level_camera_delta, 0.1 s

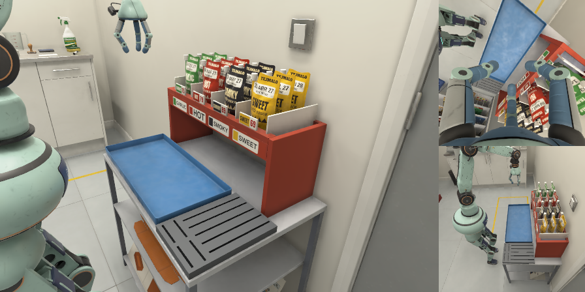R -285 121 1008, 0 100 0, 82 0 58, 52, tips 0 -34 147, 29 17 146, -29 17 147. Base. Camera 571, 1 44 90, 100 -2 0

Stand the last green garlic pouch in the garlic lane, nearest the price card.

done
